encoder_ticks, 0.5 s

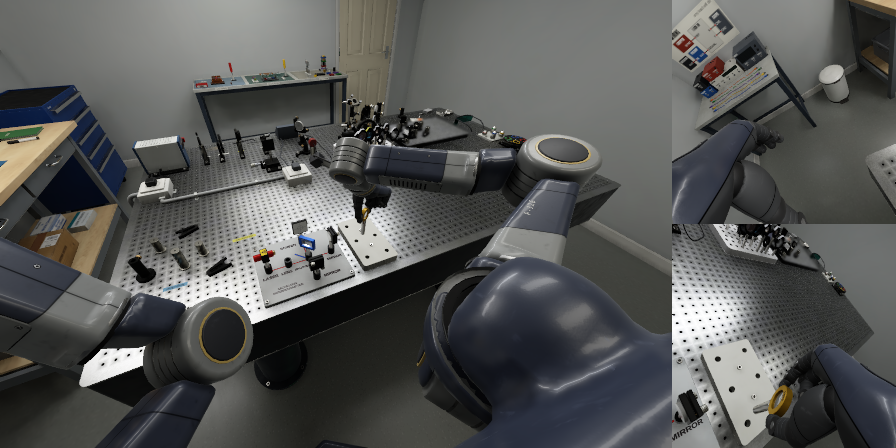R joints 68 101 -92 102 64 -95 104, 464 -417 187, 0 0 -100, 32 -95 0, 20, tips 15 22 124, 15 68 125, 6 45 63, -10 42 56, -22 42 51. L joints -41 82 36 99 -104 -113 22, 424 254 334, 5 -6 -100, -11 -99 5, 96, tips 15 12 123, 21 -106 124, 4 -106 125, -13 -107 122, -28 -104 102. Torso joints 650. Base. Head -36 42. Camera 101 -52 608, 60 -44 -67, -59 -80 0
2827,3200,1005,3209,2781,963,3233,20,15,22,124,15,68,125,6,45,63,-10,42,56,-22,42,51,1581,2979,2454,3173,866,765,2296,96,15,12,123,21,-106,124,4,-106,125,-13,-107,122,-28,-104,102,650,0,0,2048,1633,2525

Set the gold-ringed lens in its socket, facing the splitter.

2730,3192,1032,3228,2762,1073,3041,4,16,39,120,18,51,121,6,44,63,-11,42,56,-21,41,51,1580,2980,2454,3173,865,765,2295,96,15,12,123,21,-106,124,4,-106,125,-13,-107,122,-28,-104,102,649,0,0,2048,1633,2525
